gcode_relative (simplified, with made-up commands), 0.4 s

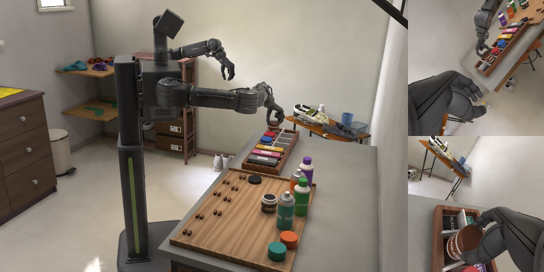R 603 12 116, 0 1 -100, 97 25 0, 48, tips 13 8 105, 20 69 106, 5 69 105, -8 35 47, -18 35 43. L 429 332 273, 0 -1 -100, -71 71 -1, 15, tips 13 -25 105, 20 -53 105, 5 -54 105, -9 -34 55, -18 -33 50. Base. Camera -16 -1639 734, 15 92 -37, 99 -16 0

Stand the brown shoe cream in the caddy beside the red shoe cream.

T1 G91 G1 X-0.4 Y0.4 Z-25.3 A0.0 B0.0 C0.0 S33.7
T2 G91 G1 X0.0 Y0.0 Z0.0 A0.0 B0.0 C0.0 S15.4
